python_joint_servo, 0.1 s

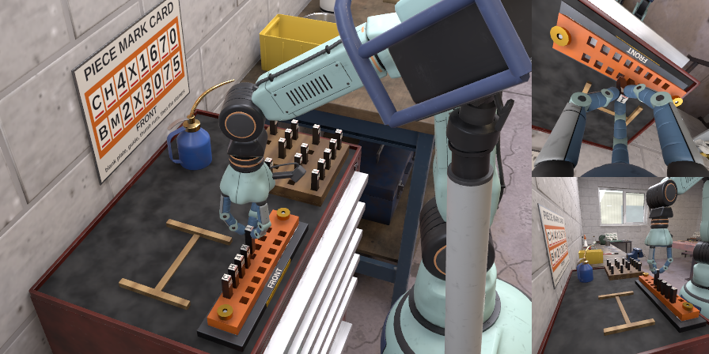R joints -15 -6 120 -2 58 -75, 325 89 124, 0 1 -100, -2 100 1, 10, tips 0 -11 146, 13 7 147, -12 6 147. Torso joints 266. Base. Camera -55 838 933, 32 -70 -64, -92 -40 -2
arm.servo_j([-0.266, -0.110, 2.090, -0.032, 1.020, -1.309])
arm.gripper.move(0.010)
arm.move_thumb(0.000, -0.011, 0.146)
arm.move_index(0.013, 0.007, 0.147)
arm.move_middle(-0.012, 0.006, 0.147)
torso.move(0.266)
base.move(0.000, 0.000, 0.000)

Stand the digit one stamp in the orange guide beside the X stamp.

arm.servo_j([-0.266, -0.111, 2.090, -0.031, 1.020, -1.310])
arm.gripper.move(0.000)
arm.move_thumb(0.000, -0.009, 0.145)
arm.move_index(0.002, 0.005, 0.142)
arm.move_middle(0.000, 0.004, 0.142)
